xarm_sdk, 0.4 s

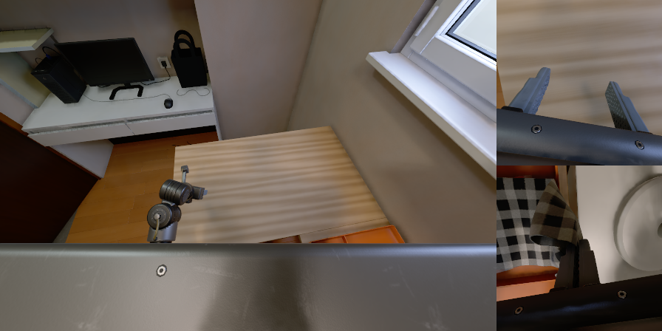R -42 -584 120, -12 -20 -97, -92 -34 18, 3. L 419 234 146, 42 -3 -91, -17 -98 -5, 70. Base. Head 0 58. Camera 119 0 844, 53 0 -85, 0 -100 0
right.set_servo_cartesian([-42.0, -583.7, 120.3, 169.4, -8.3, -68.2])
right.set_gripper_position(23)
left.set_servo_cartesian([419.3, 233.6, 145.9, -176.9, -24.6, -11.4])
left.set_gripper_position(541)
base.move(0.0, 0.0, 0.0)
head.move(0.0, 58.1)

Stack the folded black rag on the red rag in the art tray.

right.set_servo_cartesian([-10.9, -578.6, 133.0, 167.3, -12.3, -71.4])
right.set_gripper_position(34)
left.set_servo_cartesian([419.4, 233.4, 145.9, -176.9, -24.6, -11.4])
